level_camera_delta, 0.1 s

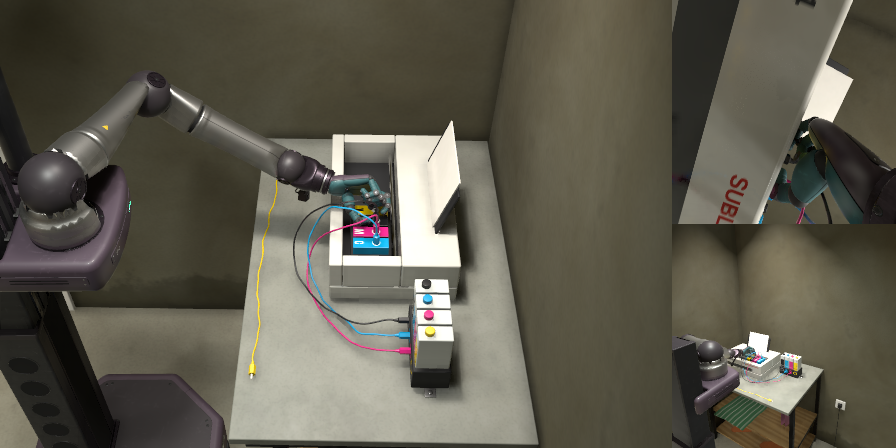R 97 1305 1242, 54 33 -77, 83 -6 56, 17, tips 16 24 107, 17 68 108, 7 44 68, -10 41 61, -22 40 54. Base. Camera 1448, 0 73 69, 100 0 0

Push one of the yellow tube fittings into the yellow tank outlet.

R500500500500500500497t501503500i500499500m499500505r500500503l501500503 B500500500
